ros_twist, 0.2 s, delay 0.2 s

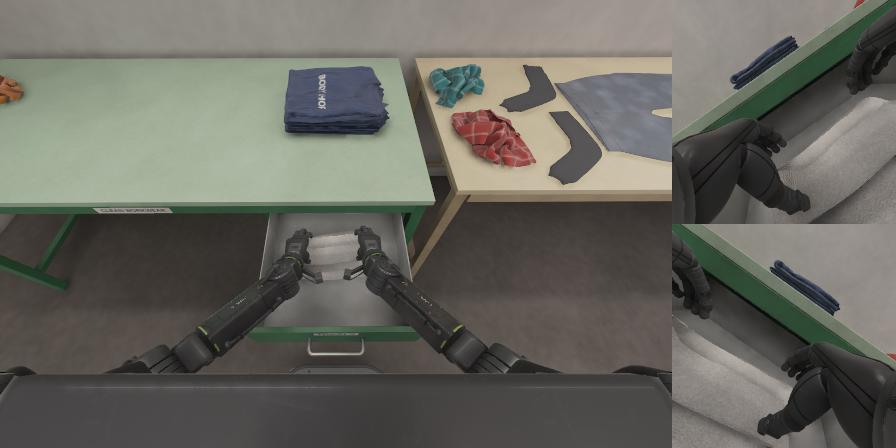R 509 -69 684, 35 17 -92, 93 1 36, 63, tips 13 2 105, 18 77 105, 3 77 106, -11 78 103, -23 78 91. L 498 83 685, 35 -17 -92, -94 0 -35, 63, tips 12 -2 105, 18 -77 105, 3 -77 105, -10 -78 102, -23 -76 91. Base. Head 0 57. Camera 122 0 1411, 54 0 -84, 0 -100 0

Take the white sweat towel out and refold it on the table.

right_twist: {linear: {x: 0.024, y: 0.001, z: -0.003}, angular: {x: 0.00, y: 0.08, z: 0.00}}
right_gripper: {position: 0.064}
right_thumb: {thumb_x: 0.000, thumb_y: 0.000, thumb_z: 0.000}
right_index: {index_x: 0.000, index_y: 0.000, index_z: 0.000}
right_middle: {middle_x: 0.000, middle_y: 0.000, middle_z: 0.000}
right_ring: {ring_x: 0.000, ring_y: 0.000, ring_z: 0.000}
right_little: {little_x: 0.000, little_y: 0.000, little_z: 0.000}
left_twist: {linear: {x: 0.023, y: 0.000, z: -0.002}, angular: {x: 0.00, y: 0.08, z: 0.00}}
left_gripper: {position: 0.064}
left_thumb: {thumb_x: 0.000, thumb_y: 0.000, thumb_z: 0.000}
left_index: {index_x: 0.000, index_y: 0.000, index_z: 0.000}
left_middle: {middle_x: 0.000, middle_y: 0.000, middle_z: 0.000}
left_ring: {ring_x: 0.000, ring_y: 0.000, ring_z: 0.000}
left_little: {little_x: 0.000, little_y: 0.000, little_z: 0.000}
cmd_vel: {linear: {x: 0.000, y: 0.000}, angular: {z: 0.00}}
head: {pan: 0.00, tilt: 0.00}
